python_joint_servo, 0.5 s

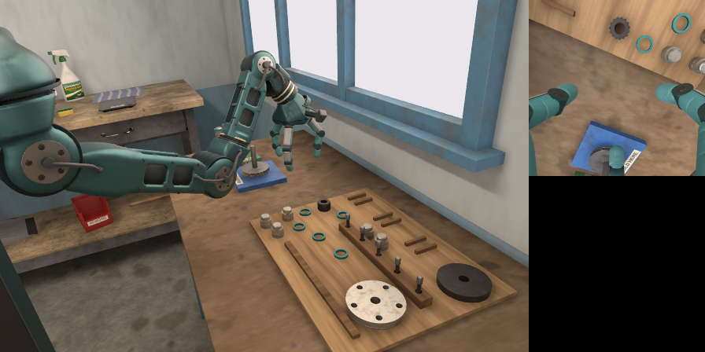R joints -32 57 88 -22 -108 -159, 564 252 130, 0 1 -100, -100 6 0, 95, tips 0 -56 152, 48 28 152, -48 28 152. Torso joints 473. Base. Camera 286 -580 498, 20 88 -43, 96 -27 -10
arm.servo_j([-0.551, 0.987, 1.534, -0.392, -1.891, -2.779])
arm.gripper.move(0.095)
arm.move_thumb(0.000, -0.056, 0.152)
arm.move_index(0.048, 0.028, 0.152)
arm.move_middle(-0.048, 0.028, 0.152)
torso.move(0.473)
base.move(0.000, 0.000, 0.000)

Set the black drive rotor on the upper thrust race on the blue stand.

arm.servo_j([-0.311, 0.961, 1.544, -0.364, -1.869, -2.803])
arm.move_index(0.049, 0.028, 0.152)
arm.move_middle(-0.048, 0.027, 0.152)
